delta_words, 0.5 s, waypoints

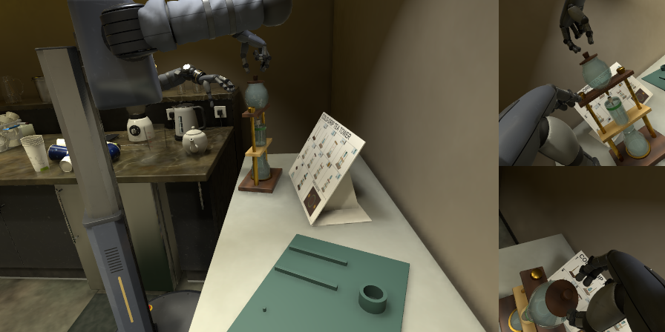R 16 75 1132, 2 100 4, 92 -3 39, 42, tips 15 18 124, 24 75 125, 7 75 125, -10 40 66, -22 39 59. L -139 192 1298, 39 83 -40, -74 54 39, 96, tips 15 12 123, 21 -106 124, 4 -106 125, -13 -107 122, -28 -104 102. Camera 1383, -3 37 93, 100 7 0

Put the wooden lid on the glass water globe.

R right 12 up 12 near 112 tipaway 0 open 41t500480500i500520500m500520500l500500500 L near 1
